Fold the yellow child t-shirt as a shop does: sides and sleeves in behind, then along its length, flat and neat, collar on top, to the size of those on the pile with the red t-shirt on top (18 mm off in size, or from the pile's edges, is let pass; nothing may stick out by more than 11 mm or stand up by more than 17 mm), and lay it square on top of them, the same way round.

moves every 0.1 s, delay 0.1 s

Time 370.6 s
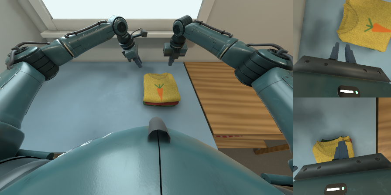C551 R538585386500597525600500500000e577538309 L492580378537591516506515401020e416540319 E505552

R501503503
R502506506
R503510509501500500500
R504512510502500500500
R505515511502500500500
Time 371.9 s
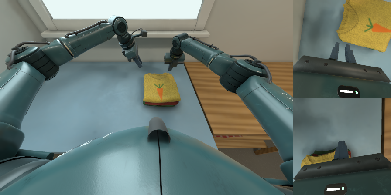C551 R542603394500596528600500500000e570546309 L493580378537591516506515401020e416540319 E505552

R501508494
hold
hold
R500500500
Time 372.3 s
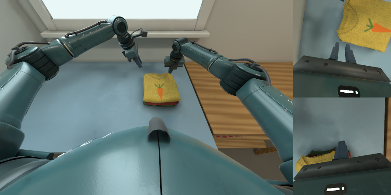C551 R542606393500596528600500500000e571548309 L493580378537591516506515401020e416540319 E505552

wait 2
R500500498499500500500
R499500496
R499500495
R500500495499500500500
R501500495
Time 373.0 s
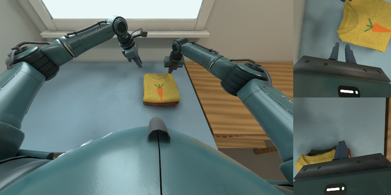C551 R542606392500596527600500500000e572548308 L493581378537591516506515401020e416540319 E505552

R500500495499500500500
R500500495
R500500496499500500500
R500500496e504497500
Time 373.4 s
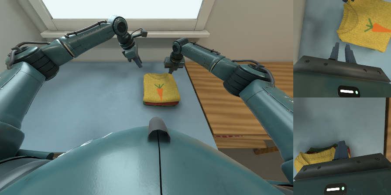C551 R542606389500597526600500500000e574548308 L493580378537591516506515401020e416540319 E505552

R499500495499500500500 Le498497499
R500500495
R500500495499500501500
hold
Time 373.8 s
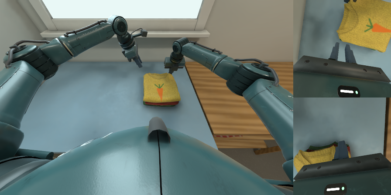C551 R542606388500597525600500500000e576547308 L493580378537591516506515401020e416539319 E505552

hold
hold
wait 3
R500500505501500499500
R500499509502500499500
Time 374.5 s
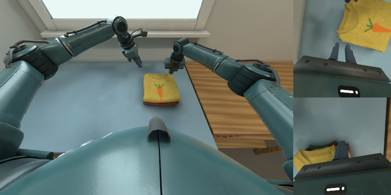C551 R542606387499597524600501500000e577548307 L493580378537591516506515401020e416539319 E505552

R500498510502500500500
R500496509502501500510
R499490507502500500508
R499484504501500500512
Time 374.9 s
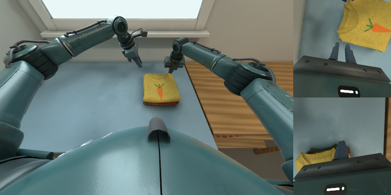C551 R542605390500596526600500500000e574547308 L493580378537591516506515401020e416539319 E505552

R499480502
R498478500498500500510
R497479498496500500500
R496480496494500500505
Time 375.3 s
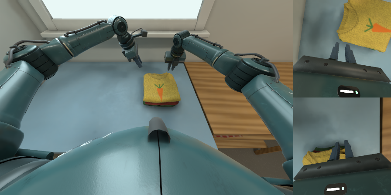C551 R542599392500596527600500500016e573544309 L493580378537591516506515401020e416539319 E505552

R496481492494500499500
R495481489494500499505
R494481487493500500500
R493482486493500500505
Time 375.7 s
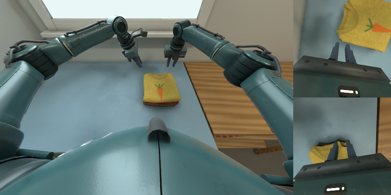C551 R540590389501598519600499500025e570539310 L493580378537591516506515401020e416539319 E505552

R493483484494500500500
R492485482494500500504
R493486481494500500500
R493488481494500500503e505493500
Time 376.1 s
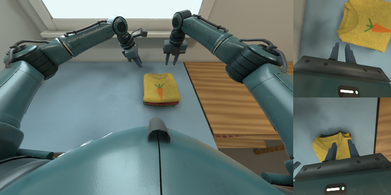C551 R537582382500600509600500500035e569536310 L493580378537591516506515401020e416539319 E505552

R493490482495500500500e505493498
R493492484496500500500
R494494486497500500500
R496495489497500500500
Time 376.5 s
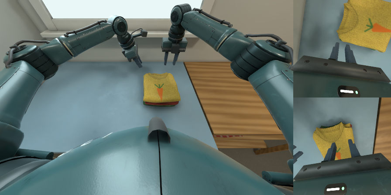C551 R534578375500600502600500500038e571533310 L493580378537591516506515401020e416539319 E505552

R498497493
hold
hold
hold
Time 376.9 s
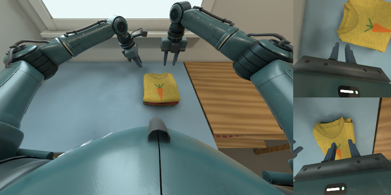C551 R532576372500600500600500500038e572533310 L493580378537591516506515401020e416539319 E505552

hold
hold
R499500501
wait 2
R500500500
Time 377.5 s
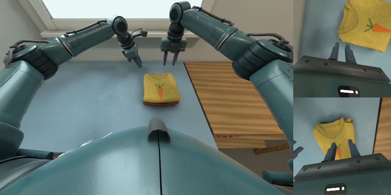C551 R532576372500600500600500500038e572533310 L493580378537591516506515401020e416539319 E505552

hold
R500500499500500500504 L500500499500500500503
R502499497 L498499497
R505498495500500500505 L496498495500500501506
R507497493 L494497493499500502500
R508497491500499500504 L493496491499500503506
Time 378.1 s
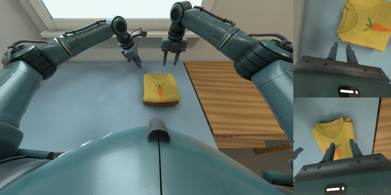C551 R533576371500600500600500499047e574533309 L492580377537592516506515401029e415539318 E505552

R509496489 L492496489499500503500
R510495487500500500506 L491495488499500503508
R512494486 L489494486499500504500
R513494485500500500507 L488494485499500504508
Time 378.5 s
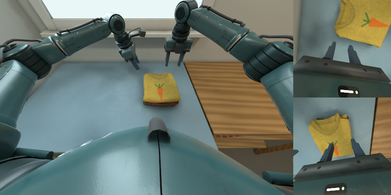C551 R537574367500600500600500500057e580533308 L488578372533593515505514401043e412537317 E505552

R514494484 L488494484499500505500
R514494483499500500506 L487493484499500505510
R515494483 L487493483499500505500
R515493483500500500507e521496490 L486493482498500505510e494497498
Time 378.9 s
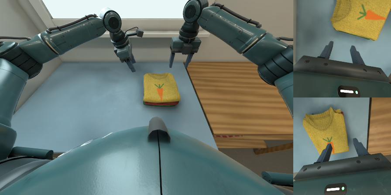C551 R542572360500600500600500500070e589534304 L483575366527595514504514401059e408535315 E505552

R515493483e521491488 L487493482498500505500e490491495
R515493483500500500507e521488487 L487493483498501504509
R515494482 L486492483499501504500
R515493483500500500506 L487493483498500505508
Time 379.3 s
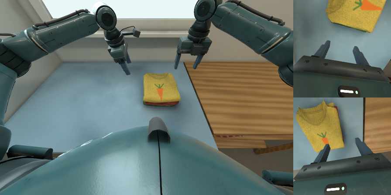C551 R547570354500600500600500500081e597531299 L478573360521597513503512401073e403532313 E505552

R514493484 L488492484499500505500
R513494485499500500504 L488494485498500504507
R512495486 L489494486499500504500
R511495487500500500504e513493489 L490495487499500504505
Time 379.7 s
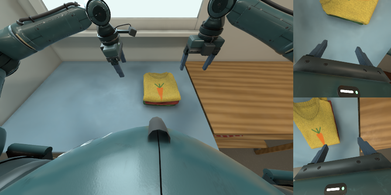C551 R553566346500600501600500500093e604529294 L473569353514598511502511401090e399530311 E505552

R510496488e512491489 L491495488499500504500
R509496490e510496491 L492496490499500503503
R508498492 L493498492499500502500
R505497494 L495497494499500501500
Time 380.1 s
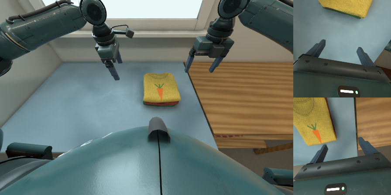C551 R558565341500600500600500500097e609528290 L468567347509599509502509400100e397529309 E505552

R503499496
R501499498500500500503
L500500500
hold
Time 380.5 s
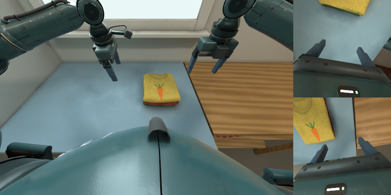C551 R559564339500600500600500500097e611529288 L467567346508599509502509400100e396528308 E505552

hold
hold
hold
hold
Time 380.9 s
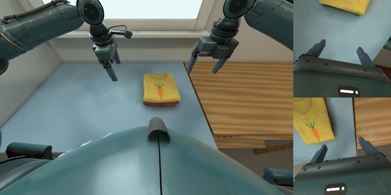C551 R559564339500600500600500500100e611529288 L467567346508599509501509400100e396528308 E505552

hold
hold
hold
hold
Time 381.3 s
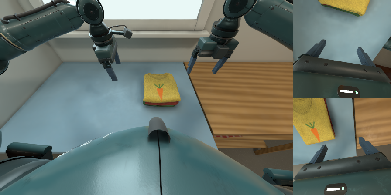C551 R559564339500600500600500500100e611529288 L467567346508599509501509400100e396528308 E505552

hold
hold
hold
hold
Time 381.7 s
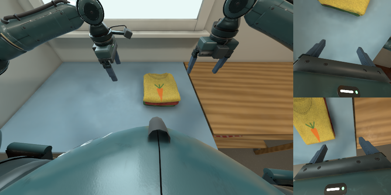C551 R559564339500600500600500500100e611529288 L467567346508599509501509400100e396528308 E505552

done
